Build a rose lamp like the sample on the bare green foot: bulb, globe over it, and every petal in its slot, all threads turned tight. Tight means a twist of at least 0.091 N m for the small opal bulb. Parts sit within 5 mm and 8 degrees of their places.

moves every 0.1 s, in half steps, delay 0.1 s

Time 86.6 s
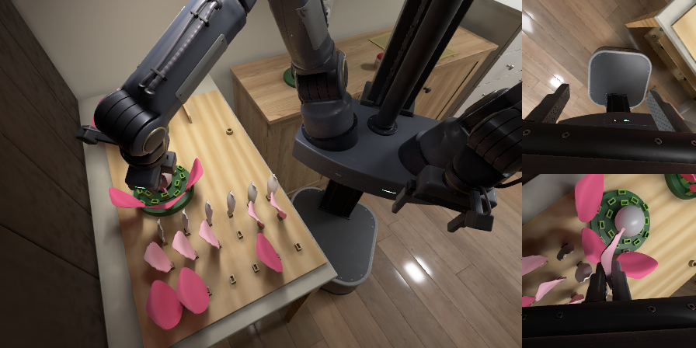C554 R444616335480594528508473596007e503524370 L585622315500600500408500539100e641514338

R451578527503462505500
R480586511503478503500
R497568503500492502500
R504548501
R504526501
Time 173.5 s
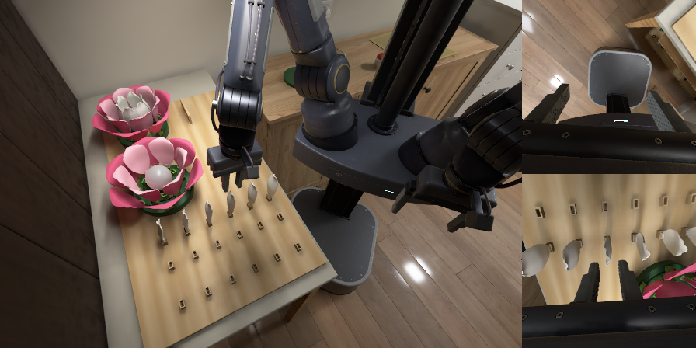C554 R483634341487599494412486455024e501519398 L585622315500600500408500539100e641514338

hold
hold
R498512500
R498528500
R498540500
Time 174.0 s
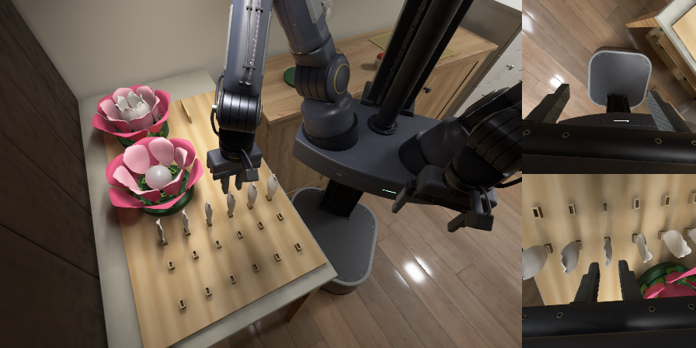C554 R482636341487599494412486456024e500519397 L585622315500600500408500539100e641514338

R496542499
R496536501
R498524500498500500497
hold
R502502502
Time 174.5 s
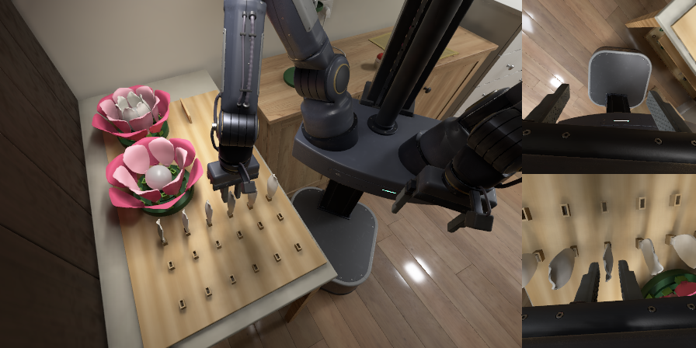C554 R481645341487599494412486456024e495523389 L585622315500600500408500539100e641514338

hold
R502498502500500500497
hold
R500498500500500500497
hold
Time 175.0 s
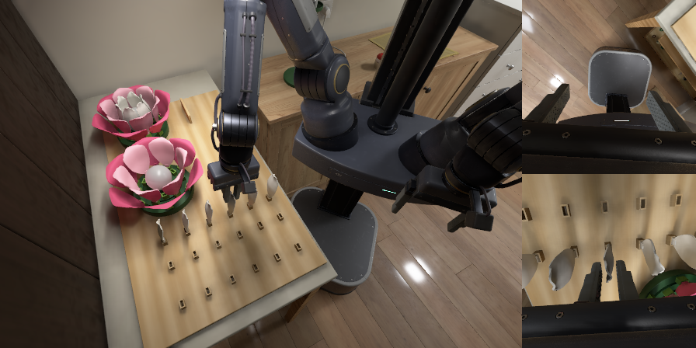C554 R481646341487599493412486456018e495523389 L585622315500600500408500539100e641514338

R502500502500500500497
hold
R502498502500500500497
hold
R500498502500500500497
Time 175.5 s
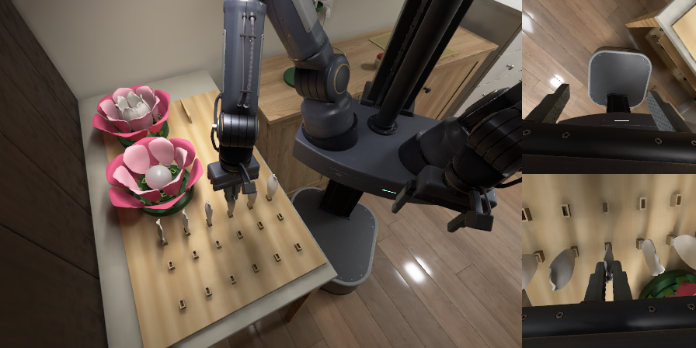C554 R481646341487599493411486456008e495523389 L585622315500600500408500539100e641514338

hold
hold
hold
R500496500
R500486500500500502507
R500474500
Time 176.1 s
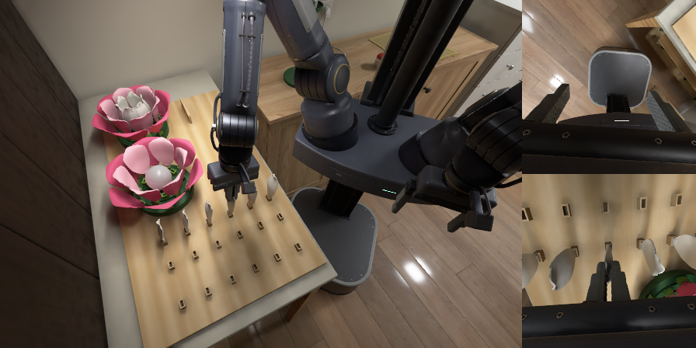C554 R481646341488599494411486456005e495523389 L585622315500600500408500539100e641514338

R500464502
R500456502498504500500
R493438506498518498500
R484420512497536495500
R472416521496558493500
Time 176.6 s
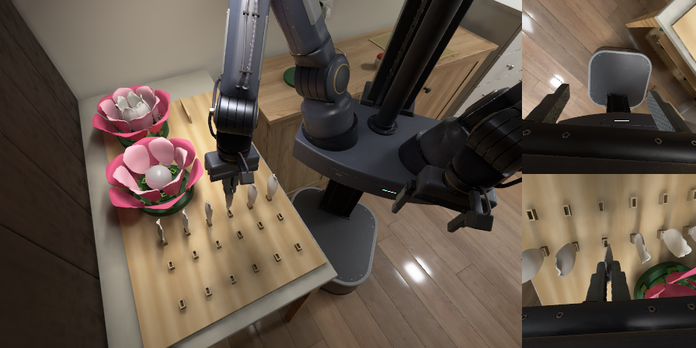C554 R481637341487599493410485458005e500519397 L585622315500600500408500539100e641514338

R460430525496574491500
R451442529498582490500
R448452532498584490500
R446460534498582492500
R443464537499582494500
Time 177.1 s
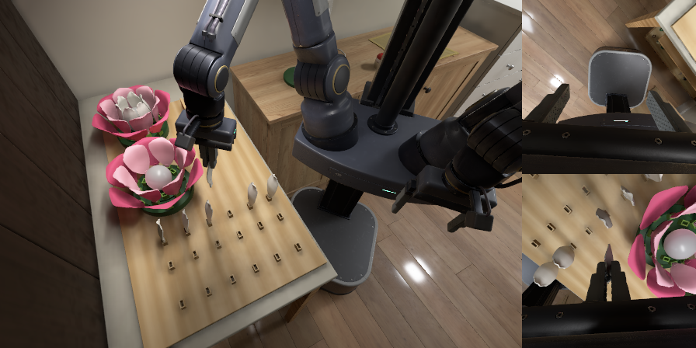C554 R469617348492600497404493526005e507516406 L585622315500600500408500539100e641514338

R441468538501584496500
R440472536503584495500
R439474538503584495500
R437476539503584497500
R439482538503582497500
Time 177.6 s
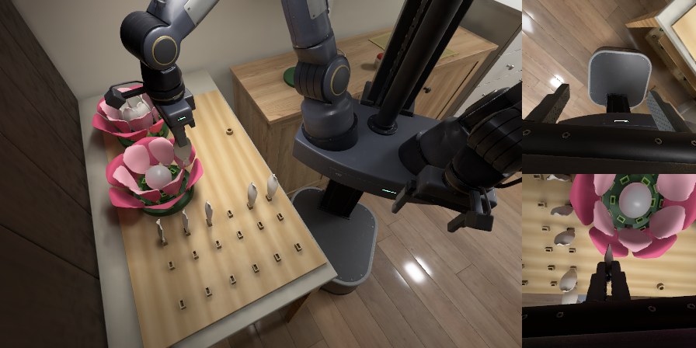C554 R453609357498600502450497586005e505517405 L585622315500600500408500539100e641514338

R437490539504584499500
R439506538506584499500
R448528534506584499500
R468562521506576501500
R488590511507568503500e459528472
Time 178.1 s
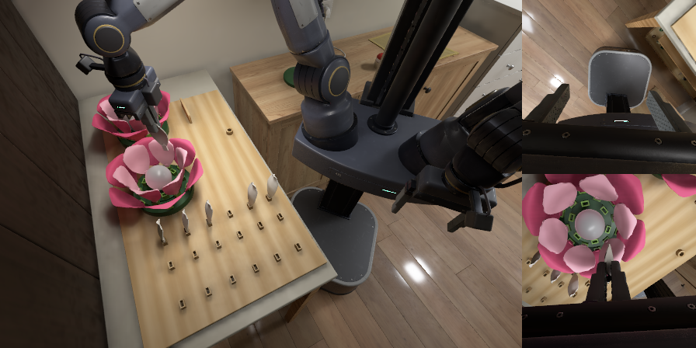C554 R437609367504600506524493597005e497521399 L585622315500600500408500539100e641514338

R501588504504542501500e465526479
R505572503502518502500
R502544502500504502500
R502528502
R502512502
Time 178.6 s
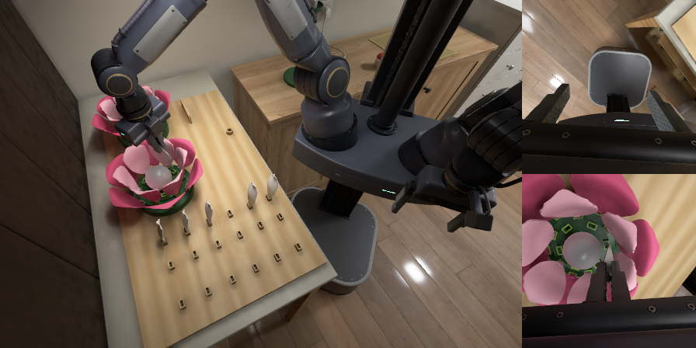C554 R435629368505599509555490583005e489527393 L585622316500600500408500539100e641514338

hold
hold
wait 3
R504496499
hold
hold
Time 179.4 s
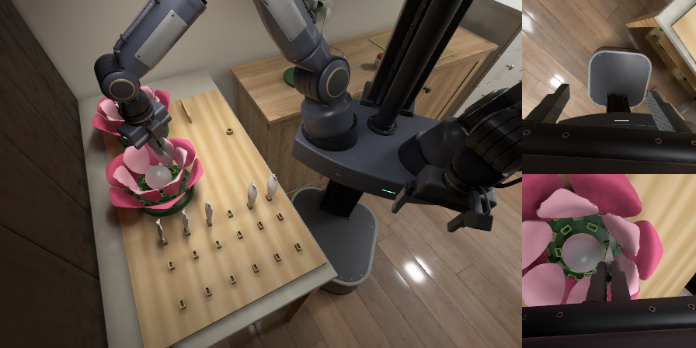C554 R435631368505599509555490583005e488527392 L585622316500600500408500539100e641514338

hold
R502504500498500498500
R502508498
R502510500498500500500
R502508502
R502508502
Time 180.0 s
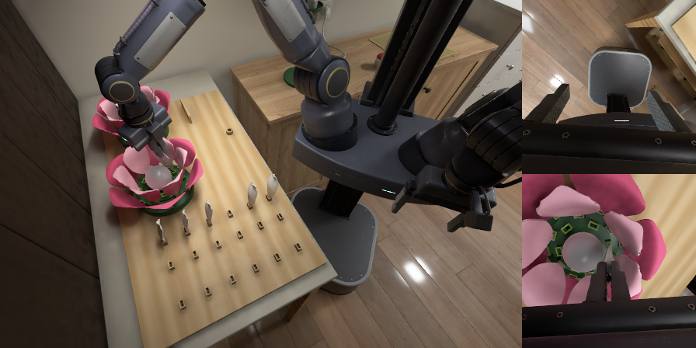C554 R435633367506600507555491583005e488528392 L585622315500600500408500539100e641514338

R502506502
R502504502
hold
hold
hold
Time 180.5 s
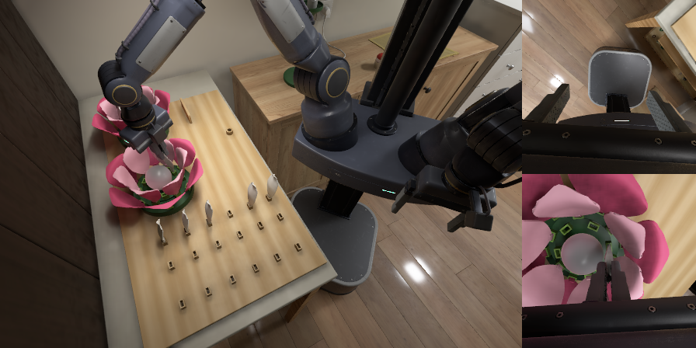C554 R435635367506600507555491583005e487528392 L585622315500600500408500539100e641514338

R502502502
R502508502
R502510502
R502508500500500500517
hold
R502500502
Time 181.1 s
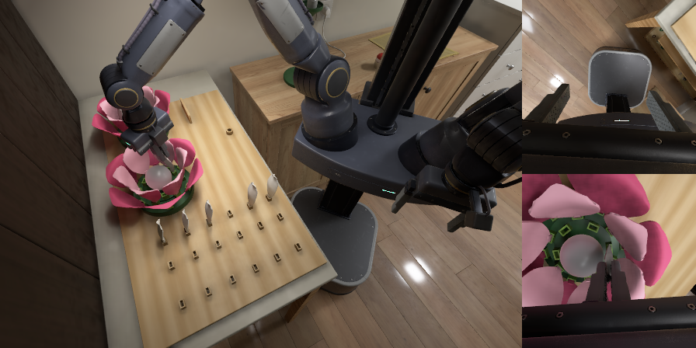C554 R435637367506600507555491583005e486529391 L585622315500600500408500539100e641514338

hold
hold
hold
hold
hold
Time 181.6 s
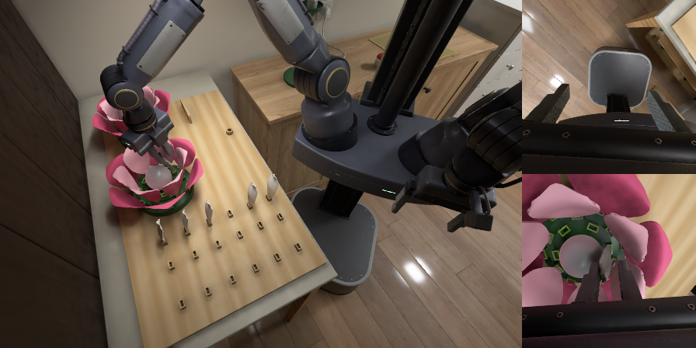C554 R435637368506600507555491583022e486529391 L585622316500600500408500539100e641514338

hold
hold
R502494500
R502476500
R503454497
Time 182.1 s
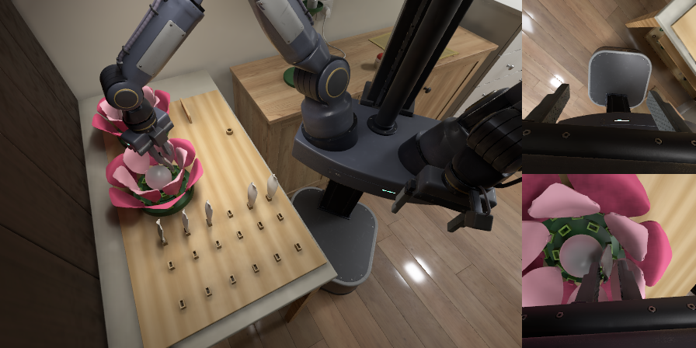C554 R435636367506600507555491583022e486529391 L585622315500600500408500539100e641514338

R523442491498488500500
R548444483496474501500
R566464481494448501500
R569488481494426501500
R569500481494414501500
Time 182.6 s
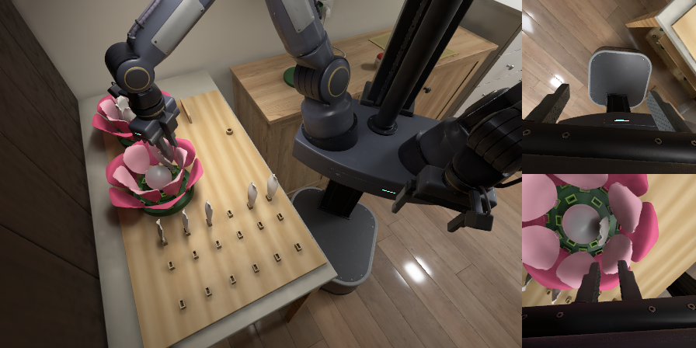C554 R443625364504600506537493593022e495522397 L585622316500600500408500539100e641514338

R564502482494412501500
R562502484495412503500
R562502484497414503500
R562502484497416505500
R562502482499414504500
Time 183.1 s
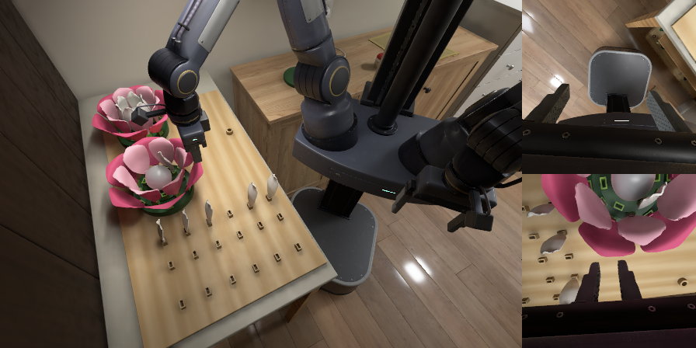C554 R461626359498600502451498587022e503518403 L585622315500600500408500539100e641514338

R560502485499414506500
R562504484499412506500
R562504484501414506500
R562502484504414507500
R562502484502414510500
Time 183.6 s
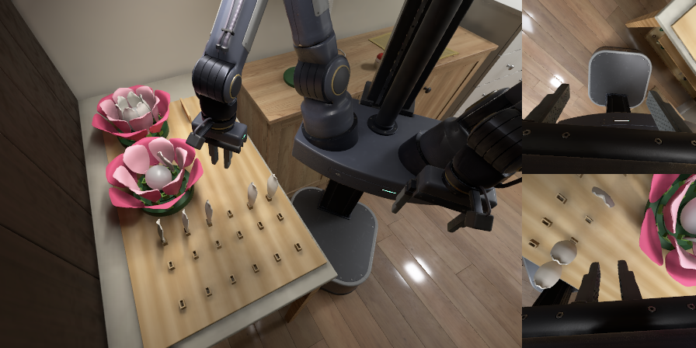C554 R476627355493600498406494534022e508516407 L585622315500600500408500539100e641514338

R566504483504414509500
R577508479504422509500
R581514478504434507500
R554528484503460503500
R517536494
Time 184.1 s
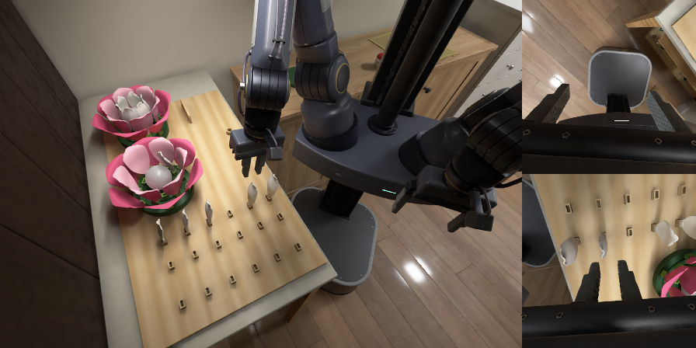C554 R496630349487599494410485458022e509516408 L585622315500600500408500539100e641514338

R502528498
hold
hold
hold
hold
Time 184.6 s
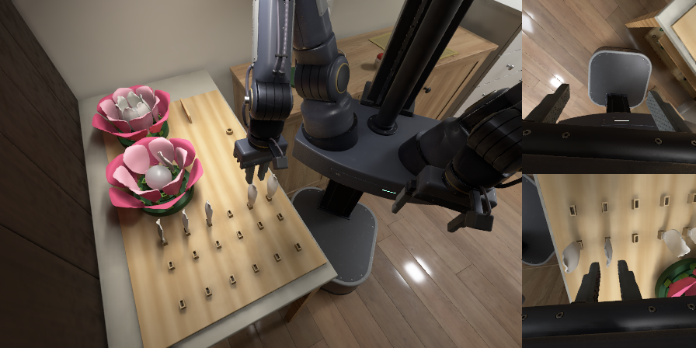C554 R497634348487599494411486456022e506517403 L585622315500600500408500539100e641514338

hold
R498500502
hold
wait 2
R500512502
R498528502
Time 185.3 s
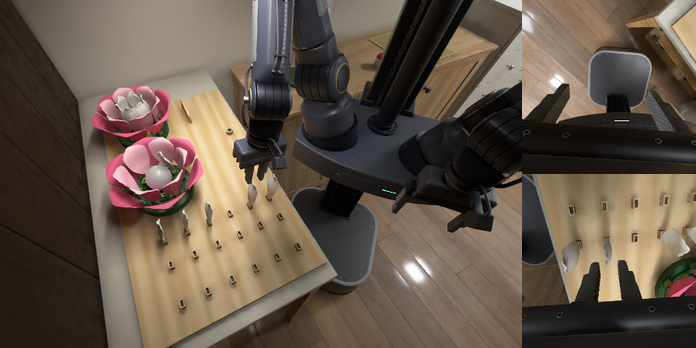C554 R496635348487599494411486456022e506517403 L585622315500600500408500539100e641514338

R496540501500498500500
R496542499
R498536500
R500524500498500500497e479512478
R500510502
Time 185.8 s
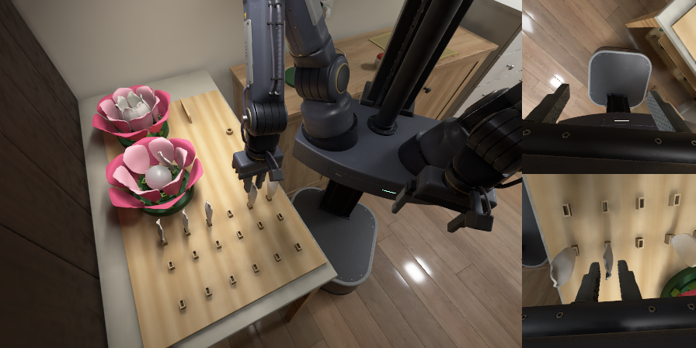C554 R495645348487599494411486456022e500520394 L585622315500600500408500539100e641514338

R500502502
hold
hold
R502500502500500500497
hold
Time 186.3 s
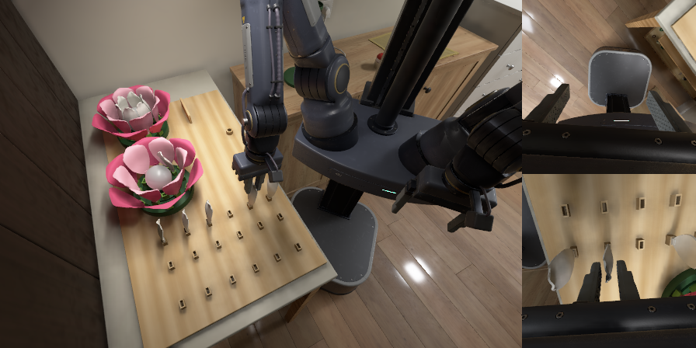C554 R495646348487599493411486456016e498521393 L585622315500600500408500539100e641514338

R502498502500500500497
hold
R500498502500500502497
hold
R502498502500500500497
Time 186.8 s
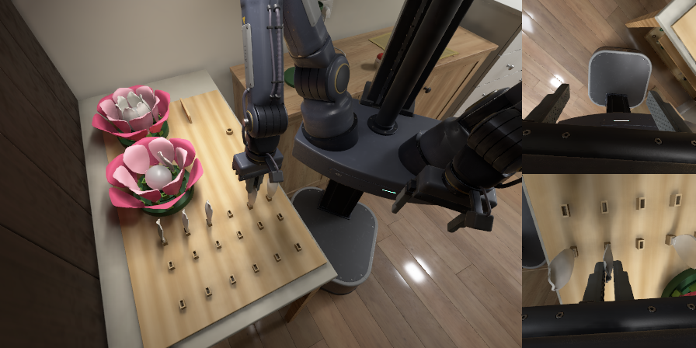C554 R495646348487599493412485456010e498521392 L585622315500600500408500539100e641514338

hold
hold
hold
R500500502500500500497
R500498502
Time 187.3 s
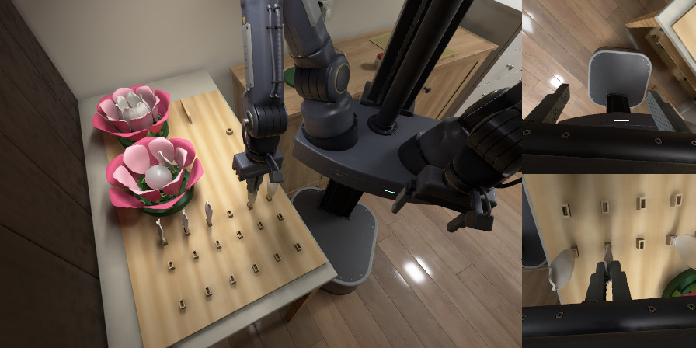C554 R495646348487599494412486456006e498521392 L585622315500600500408500539100e641514338

R500486502
R500472500
R498460500498502502500
R494452501498508500507
R477442507497530497500
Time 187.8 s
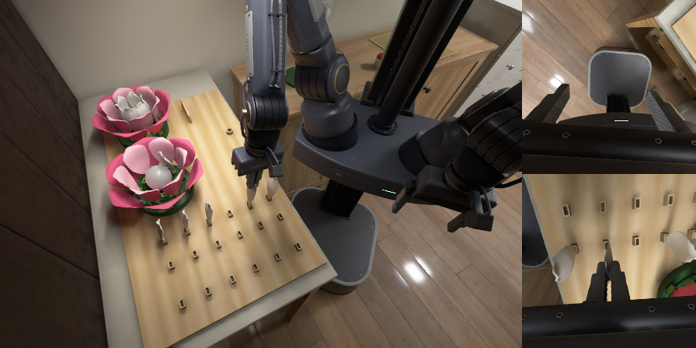C554 R495641348487599493411485456005e501519397 L585622315500600500408500539100e641514338

R459440511494552493500
R454450512494570491500
R456462512494578491500
R457470509494582491500
R459472509494582491500
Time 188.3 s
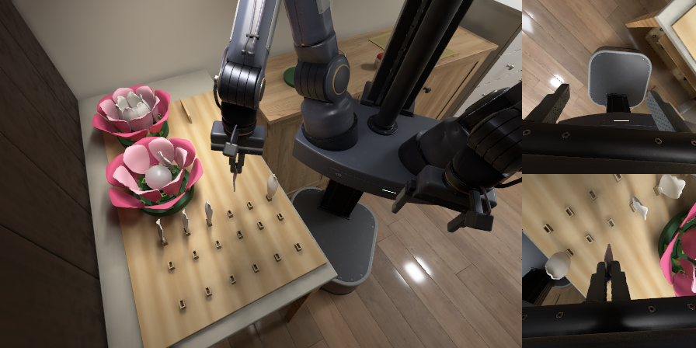C554 R484627350491599495401491512005e509516408 L585622315500600500408500539100e641514338

R459474511494582491500
R461476511496582491500
R459474511496584493500
R459474509498582492500
R459474511498582492500
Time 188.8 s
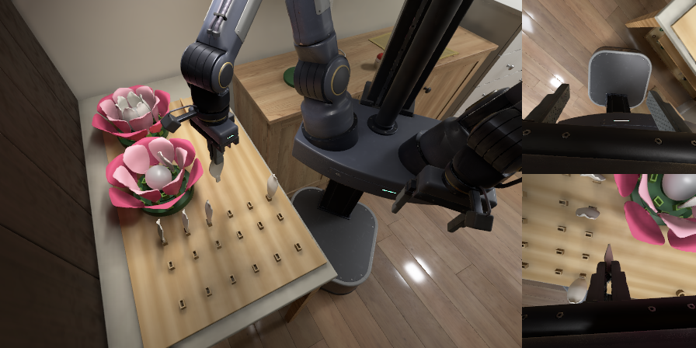C554 R473620352495600496437500578005e509516409 L585622315500600500408500539100e641514338

R459476511498584492500
R459478511500584492500
R457478509500582492500
R457478509501582494500
R457480511503584493500
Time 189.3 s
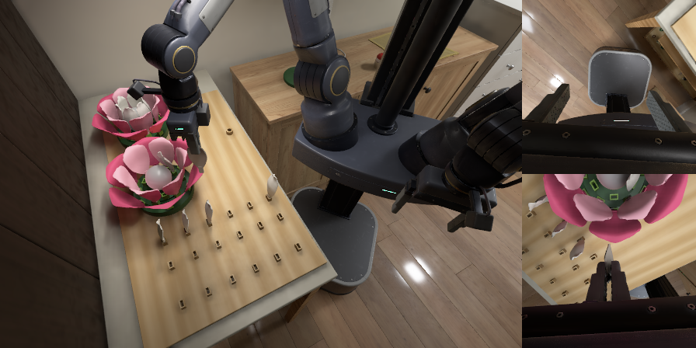C554 R461614355501600497510503599005e507516407 L585622315500600500408500539100e641514338

R457482511503584493500
R455484510503584495500
R455490510505580495500
R456494512505580495500
R457506509507584494500
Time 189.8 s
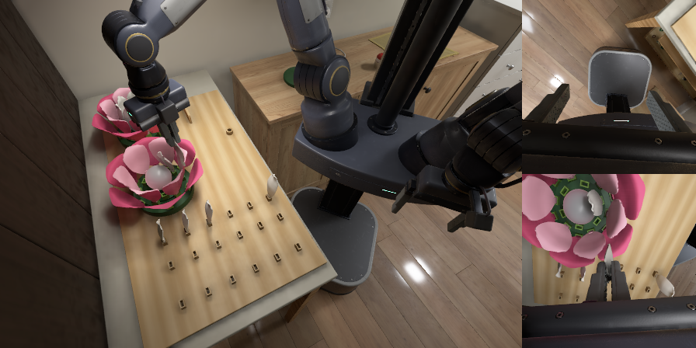C554 R449610357505600499576497565005e502518403 L585622315500600500408500539100e641514338

R461522509507584494500
R471550506507578494500
R479570507507574496500e459526470
R486574503503548497500
R493564504502522500500
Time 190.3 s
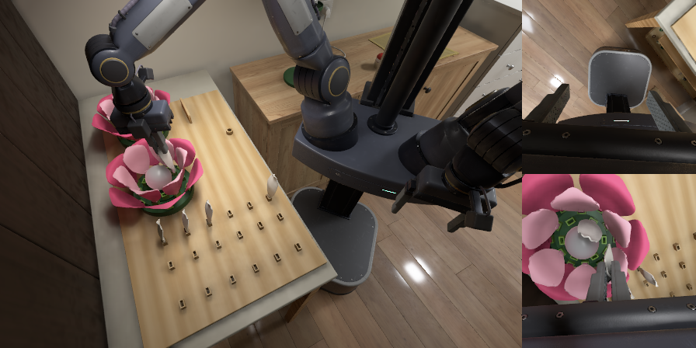C554 R440620359510600500599490504005e493523394 L585622315500600500408500539100e641514338

R498546502
R502526502
R502510502
hold
hold
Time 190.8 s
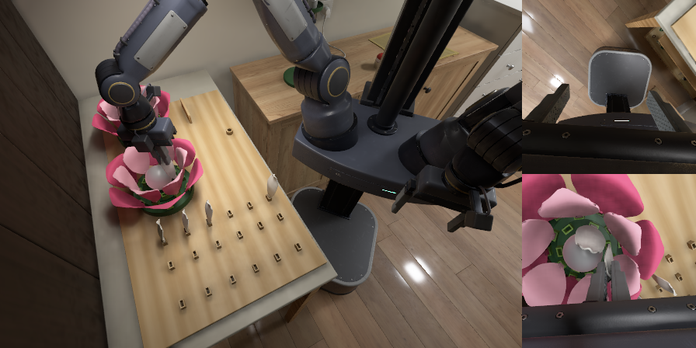C554 R439631359510599500599490494005e488527391 L585622316500600500408500539100e641514338

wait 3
R504498499
hold
R504498501
hold
hold
R502502500498502500500
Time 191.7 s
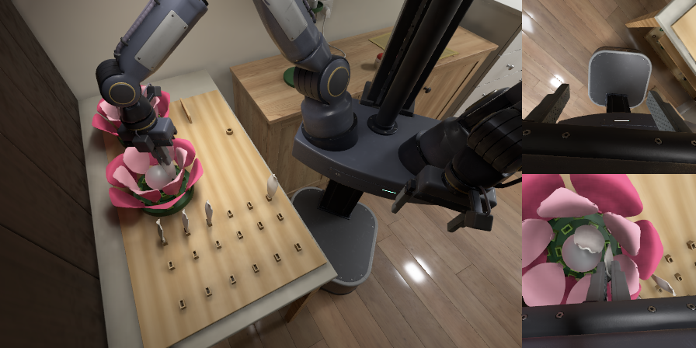C554 R439631359510599500599490494005e488527391 L585622315500600500408500539100e641514338

R500506500497502503500
R500508500
R502508500
R502508502
R502508502
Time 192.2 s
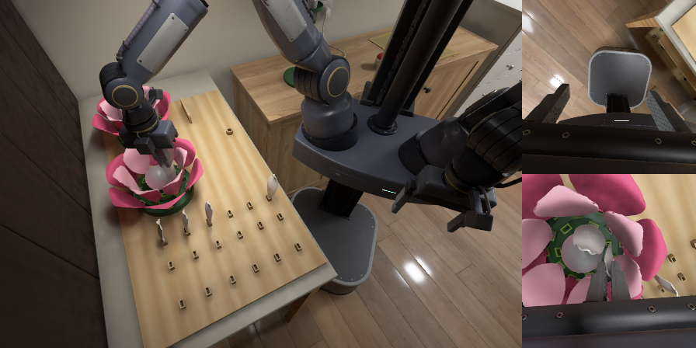C554 R439633358509600498599491494005e488527391 L585622315500600500408500539100e641514338

hold
hold
hold
R502504502
R502510502
R502510502
